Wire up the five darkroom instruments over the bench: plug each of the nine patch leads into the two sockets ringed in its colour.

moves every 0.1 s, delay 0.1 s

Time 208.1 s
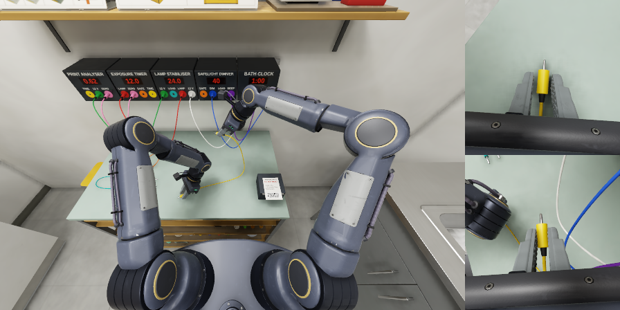C550 R487613372444582515525500597012e574556308 L438683334450582472451500587013e436569320 E500550

hold
L500497500
R500498499499501500500 L502486501500502500500
R501497499499503500500 L505474502500505500500e498485489
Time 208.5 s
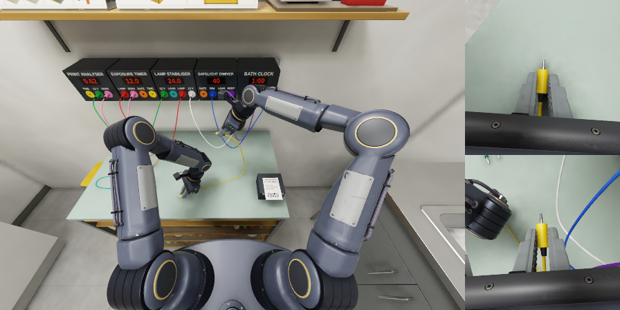C550 R487612372445582515526500597012e574556308 L438681334450582472452500588012e436568319 E500550

R503496498499506500500 L509469504500511500500e500482487
R505495498499508500500 L511470508500516500500
R507495496499509500500 L508470510500519500500
R508496495499509500500 L502469511500519500500
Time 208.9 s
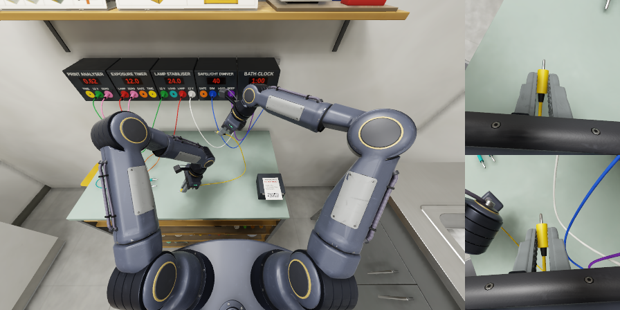C550 R489611372446582519536502593012e574553304 L442668338445582483471500596012e437560313 E500550

R509496493499509501500 L497468511501519500500
R510497492499509501500 L495467510500519500500
R510498492499508500500 L494467510500519500500
R510498492499508500500 L492466511500520500500
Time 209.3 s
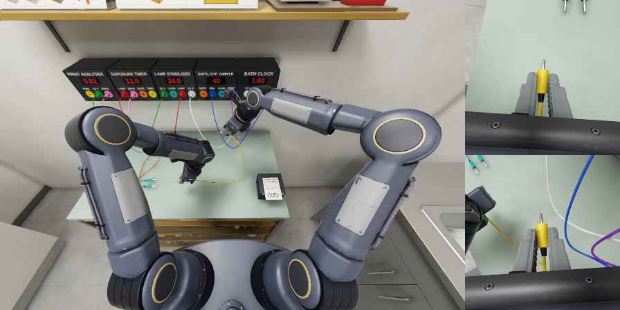C550 R493610370448582525548504588012e576549299 L440655343443582499498500600012e434551304 E500550

R510498492498508500500 L491466511500519500500e485484473
R512498491498509501500 L490464511500519500500e484485471
R511497491499508501500 L490464510500519500500e485485470
R511497491499508501500 L490464511500519500500
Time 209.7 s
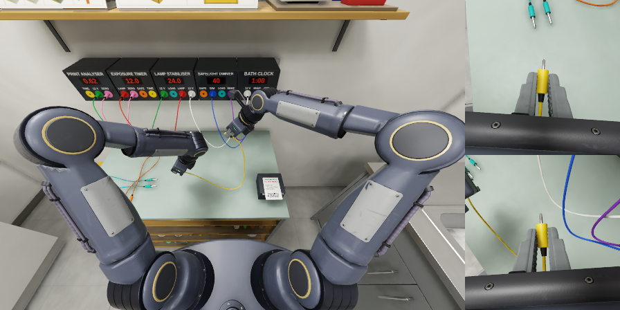C550 R497609366451582529558506582012e578545292 L436641347445583515526500597012e428544291 E500550

R511497493499509500500 L490465511500519500500
R510496494499509500500 L492466512500519500500
R509495495499509501500 L492466512500519500500
R509494496499510501500 L493465513501520500500
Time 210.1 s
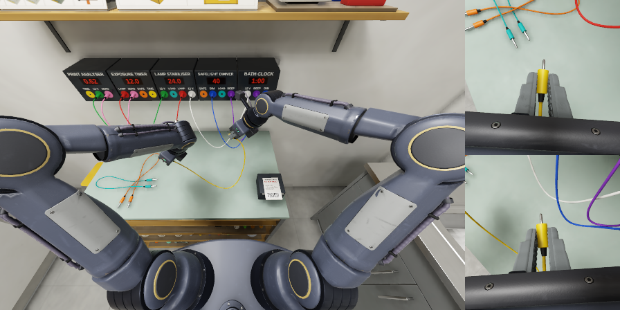C550 R501608364454582534568508573012e578542286 L432626353452583529552500586012e424540278 E500550

R508492497499510501500 L494466513500519500500
R507491499499510501500 L495467514500519500500
R507490502498512501500 L497467515500519500500
R506487504498513502500 L499467516500520500500
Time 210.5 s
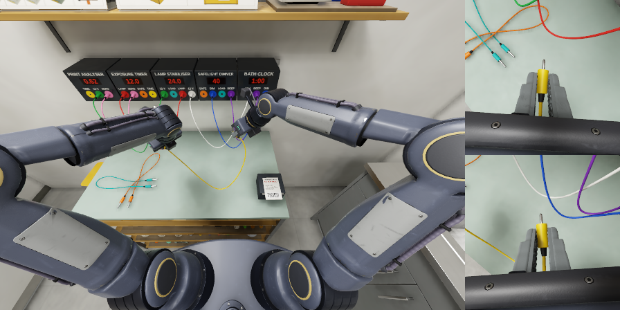C550 R504605365458582539578510562012e577540282 L430613359462583541573500568012e422537268 E500550

R505483508499514502500 L500468517500520500500
R503481512499514502500 L502469519500520500500
R501481515499515502500 L504471520500519500500
R501481517499516502500 L505473522500519500500
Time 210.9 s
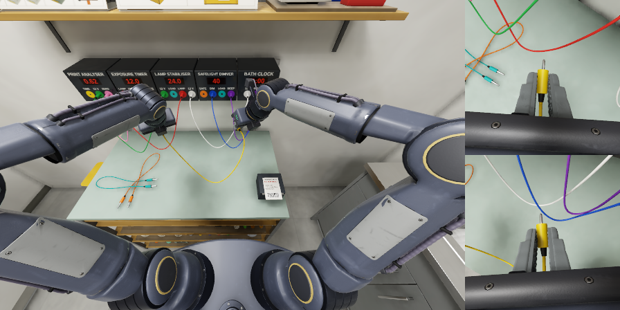C550 R506598369465582545589514544012e574539282 L431600367475583550589500545012e421537265 E500550

R501481519499517502500 L505476523500519500500
R501483521499518503500 L506479525500520500500
R501489524499518503500e487504516 L505485526501519500500
R501492527500519503500e485506518 L505490527501518500500
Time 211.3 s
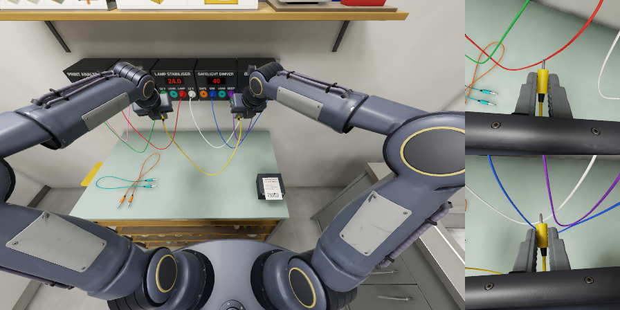C550 R506591379474582551596518520012e569540286 L433592378490583555598500519012e420539270 E500550

R501496524500516503500 L504495524500515500500
R501497519500513502500 L504497519500512500500
R501498510500508501500 L502498510500507501500
hold
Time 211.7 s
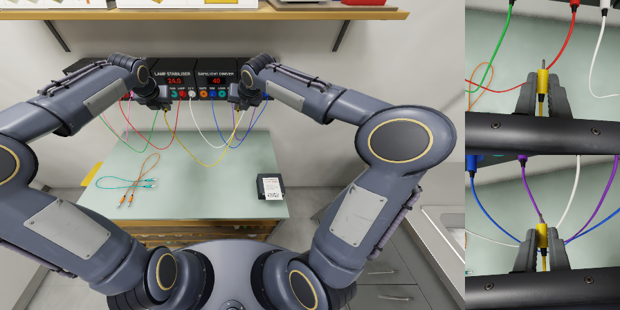C550 R506590387482582555598521501012e564541291 L434590386499583555600500502012e418542276 E500550

L502499499501501500500
hold
L500499499500500500500
hold
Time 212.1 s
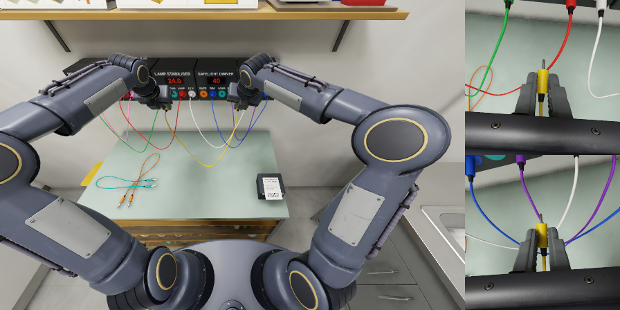C550 R506590387482581555598521501012e563541291 L434590386499583556600500501012e418542277 E500550

hold
R501499499
hold
L501499498
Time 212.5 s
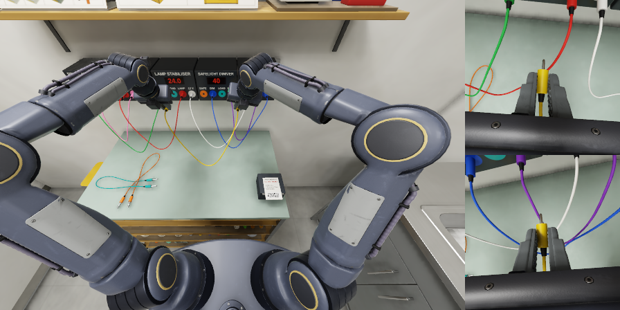C550 R506590387482581555598521501012e563541291 L434590386499583556600500501012e418542277 E500550

R502499499 L502499498
hold
hold
hold
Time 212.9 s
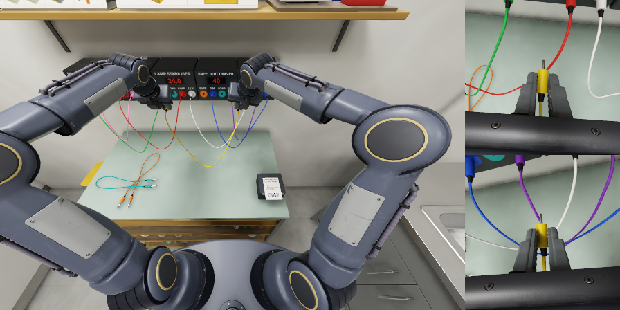C550 R506590387482581555598521501012e564541291 L434590386499583556600500501012e418541276 E500550

hold
B500501500
B500507500
B500517500
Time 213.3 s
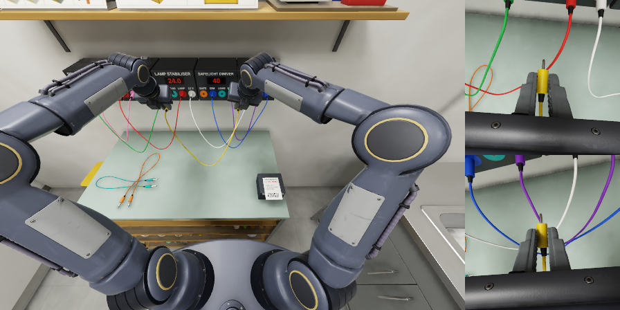C550 R506590387482581555598521501012e563541291 L434590386499583556600500501012e417541276 E500550

B500528500
B500538500
B500547501
B500553501
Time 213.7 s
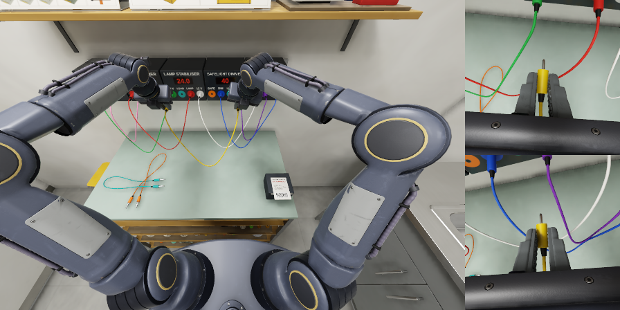C550 R506590387482581555598521501012e563541291 L434590386499583556600500501012e417541276 E500550

B500559501
B500566500
B500568500
B499572500
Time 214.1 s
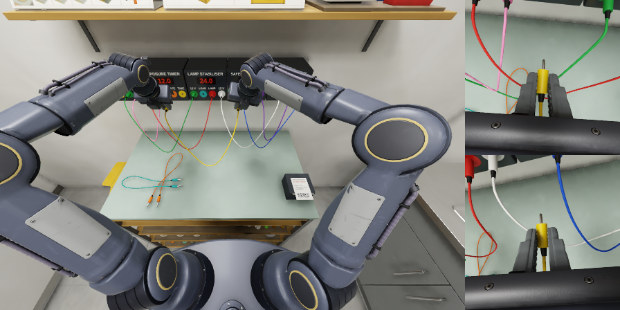C550 R506590387482581555598521501012e563541291 L434590386499583556600500501012e418541276 E500550

B499572501
B500570501
B500569501
B500563500
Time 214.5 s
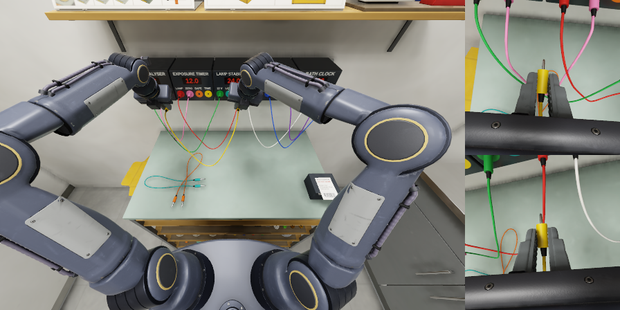C550 R507590387482581555598521501012e564541291 L435590386499583556600500501012e419542277 E500550

B500559500
B500553501
B500544501
B500535500
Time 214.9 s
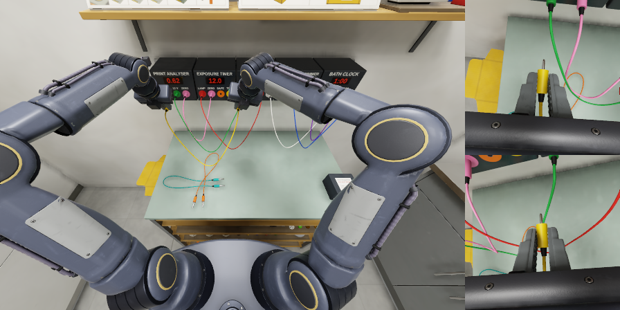C550 R507590387482581555598521501012e564541291 L435590386499583556600500501012e419541277 E500550

B500524500
B500514500
hold
hold
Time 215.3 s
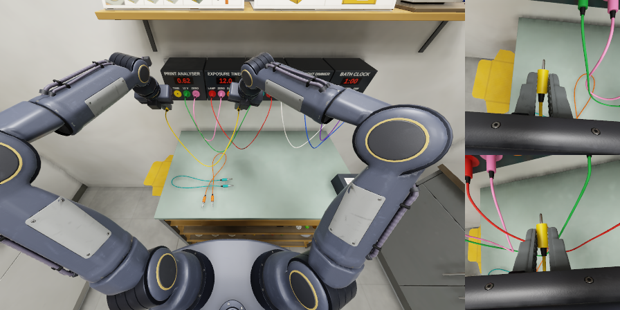C550 R507590387482581555598521501012e565541291 L435590386499583556600500501012e419541277 E500550

hold
hold
hold
hold
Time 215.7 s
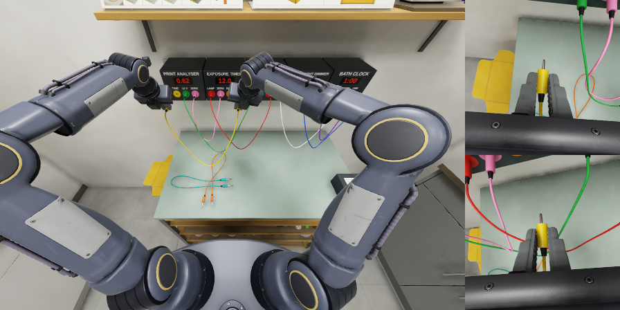C550 R506590387482581555598521501012e564541291 L434590386499583556600500501012e418541276 E500550

hold
hold
hold
hold
R502501509 L501501510
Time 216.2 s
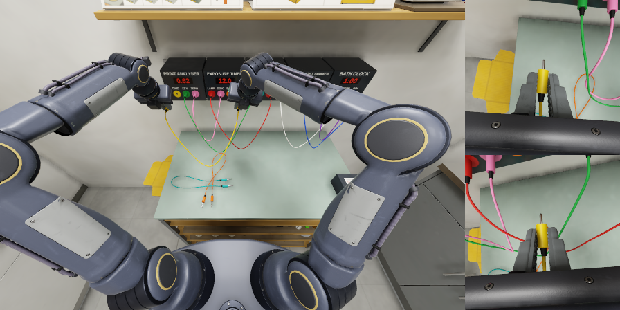C550 R506590387482581555598521501012e564541291 L434590386499583556600500501012e418541276 E500550

R503503521 L502503522
R505507533501501500500 L503506534501501500500
R506507537 L503506538
R505505532501501500500 L503504534
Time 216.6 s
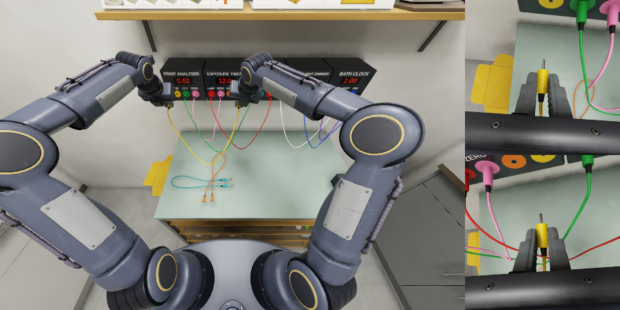C550 R508592397482581556598521501012e560546300 L435592397500583556600500501012e419547289 E500550

R503502524 L502502526
R502500516 L502500517
R501499511 L501499511
R501499509 L501499508
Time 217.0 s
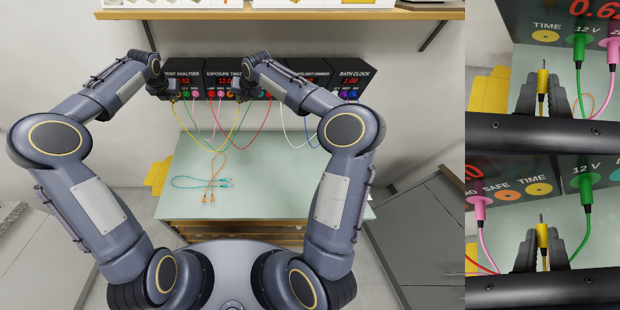C550 R509593407483581556598521500012e557551306 L436593407500583556600500501012e421551297 E500550

R500500507 L501499507
R501499508 L500499508
R500499509 L500499510
R500499510 L500499511
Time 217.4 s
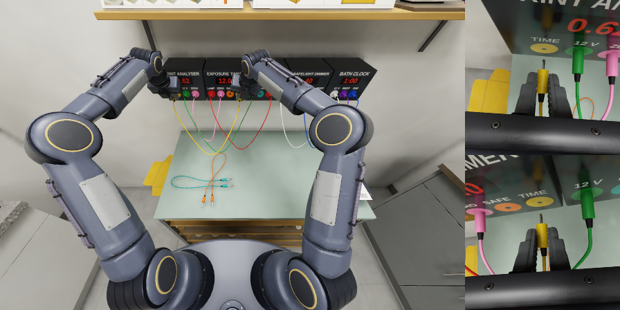C550 R509593411483581556598521500012e555554309 L436593411500582557600500501012e422554301 E500550

R500500510 L501500510
R501499511 L501499510501500500500
R501499512 L501499511
R501499513 L501499514
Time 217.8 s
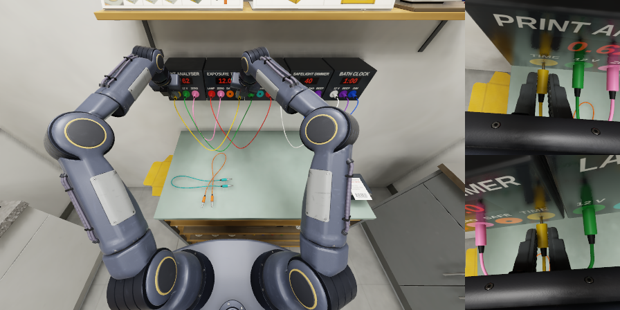C550 R508593416483581556598521500012e552558314 L435593415500583556600500501012e425557306 E500550

R501499514 L501499515
R500500514 L501499514
hold
hold
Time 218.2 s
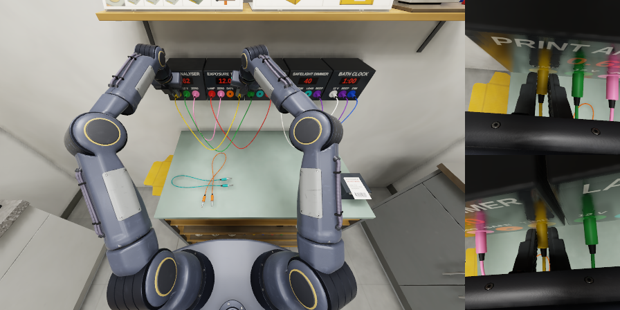C550 R508593419483582554598520500012e549561318 L435593419500584555600500501012e427560311 E500550

hold
R501500503 L501499504
R501499498 L501499499
R501499497 L501499497
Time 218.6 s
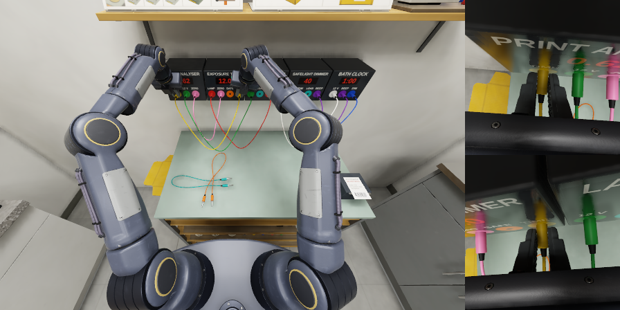C550 R508593418483582555598521500012e551559315 L435593418500583556600500501012e426558309 E500550

R501499497
hold
hold
hold
